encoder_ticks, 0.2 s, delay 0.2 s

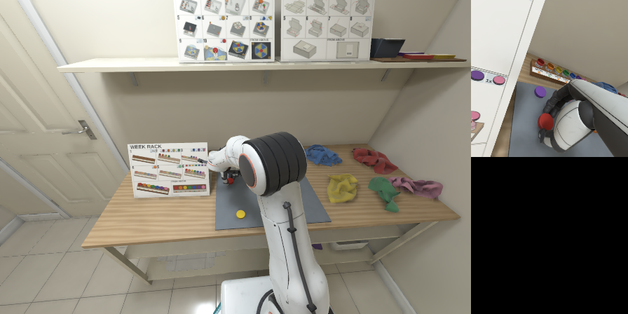R joints -20 26 107 -66 41 85, 674 126 40, 1 0 -100, 85 -53 1, 37, tips 21 36 176, 34 94 178, 9 94 177, -14 57 86, -30 57 78. Torso joints 458. Base. Camera 27 150 736, 77 -7 -63, -9 -100 0
1819,2343,3262,1297,2518,3011,37,21,36,176,34,94,178,9,94,177,-14,57,86,-30,57,78,458,0,0,2048

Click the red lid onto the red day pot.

1853,2353,3150,1409,2531,2793,22,22,41,175,33,91,177,9,91,176,-14,58,81,-30,59,74,458,0,0,2048
